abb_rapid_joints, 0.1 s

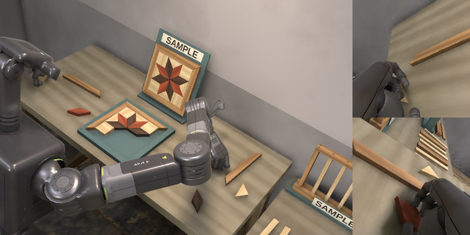R joints 114 39 -114 79 -103 103 -43, 577 -362 7, 3 -1 -100, -17 -98 0, 17, tips 17 24 107, 17 68 108, 6 44 71, -10 40 63, -21 40 57. L joints 91 89 -75 133 62 -75 65, 427 369 43, 1 -4 -100, -95 -31 0, 25, tips 16 -19 106, 17 -75 107, 6 -43 74, -10 -40 66, -21 -39 59. Torso joints 166. Base. Camera -311 -770 1074, 62 41 -67, 63 -77 10
T_ROB_R: MoveAbsJ [114.2,39.1,-114.5,79.5,-103.1,102.9,-42.6], vmax, fine, tool0;
T_ROB_R: g_MoveTo 16.9;
T_ROB_R: Set_thumb [17.1,24.2,106.7];
T_ROB_R: Set_index [17.0,68.3,107.8];
T_ROB_R: Set_middle [6.2,43.8,71.3];
T_ROB_R: Set_ring [-9.6,40.2,63.4];
T_ROB_R: Set_little [-21.3,39.5,57.2];
T_ROB_L: MoveAbsJ [91.1,89.4,-74.9,132.7,61.5,-75.0,65.4], vmax, fine, tool0;
T_ROB_L: g_MoveTo 24.9;
T_ROB_L: Set_thumb [16.4,-19.2,106.1];
T_ROB_L: Set_index [16.8,-74.6,107.5];
T_ROB_L: Set_middle [6.5,-43.4,74.4];
T_ROB_L: Set_ring [-9.6,-40.5,65.6];
T_ROB_L: Set_little [-21.5,-39.0,59.2];
Set_torso [165.9];
Set_base [0.0,0.0,0.0];

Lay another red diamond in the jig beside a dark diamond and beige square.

T_ROB_R: MoveAbsJ [116.0,39.2,-113.9,79.6,-102.5,104.6,-43.5], vmax, fine, tool0;
T_ROB_R: g_MoveTo 2.0;
T_ROB_R: Set_thumb [17.1,29.7,104.6];
T_ROB_R: Set_index [18.1,61.8,105.9];
T_ROB_R: Set_middle [6.2,43.8,69.2];
T_ROB_R: Set_ring [-9.7,40.3,61.1];
T_ROB_R: Set_little [-20.7,40.0,55.3];
T_ROB_L: MoveAbsJ [91.1,89.5,-74.9,132.7,61.5,-74.9,65.4], vmax, fine, tool0;
T_ROB_L: g_MoveTo 25.5;
T_ROB_L: Set_index [16.8,-74.6,107.9];
T_ROB_L: Set_middle [6.5,-43.4,74.5];
T_ROB_L: Set_ring [-9.7,-40.5,65.5];
T_ROB_L: Set_little [-21.4,-39.4,59.1];
Set_base [-0.1,0.0,0.0];
